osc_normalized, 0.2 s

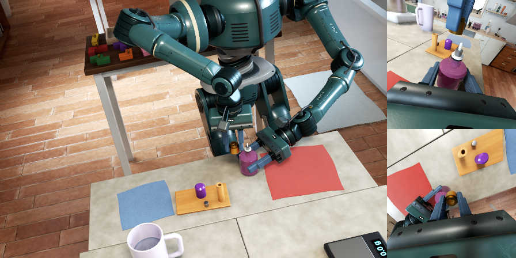R 477 -271 124, 1 0 -100, -40 -92 -1, 27. L 466 -232 38, 3 -97 -26, -100 -3 0, 54. Base. Camera 1345 -633 904, -77 23 -60, 37 92 -13

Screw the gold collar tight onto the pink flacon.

[-0.050, 0.179, 0.037, -0.004, -0.005, 0.160, 1.00, 0.000, 0.000, 0.000, 0.000, 0.000, 0.000, 0.20, 0.000, 0.000, 0.000]
